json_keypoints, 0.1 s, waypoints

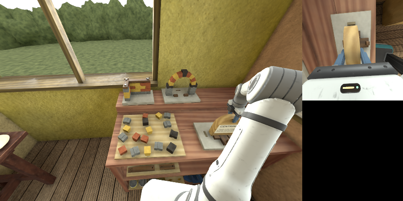R 552 -312 211, 3 -17 -99, -99 -16 0, 43. Base. Head 8 39. Camera 9 161 753, 77 10 -63, 13 -99 0
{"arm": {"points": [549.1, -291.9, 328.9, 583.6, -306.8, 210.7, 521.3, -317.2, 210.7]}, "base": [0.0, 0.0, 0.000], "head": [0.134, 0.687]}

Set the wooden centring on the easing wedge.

{"arm": {"points": [549.3, -292.3, 330.5, 592.0, -306.2, 212.2, 512.8, -318.8, 212.3]}, "base": [0.2, 0.0, 0.000], "head": [0.142, 0.687]}
